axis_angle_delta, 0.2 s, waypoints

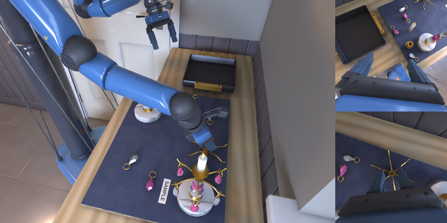R 670 -260 70, 41 23 -88, 49 -87 0, 36. L 428 144 197, 39 -32 -86, -63 -78 0, 94. Base. Camera 634 -731 668, -16 69 -71, 98 22 0

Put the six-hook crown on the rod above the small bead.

right position: 0.0 0.2 -1.8; rotation: -0.55 -0.65 0.53 0.3
left position: 0.0 0.0 0.0; rotation: 0.48 -0.22 -0.85 0.6
base: 0.0 0.0 0.0
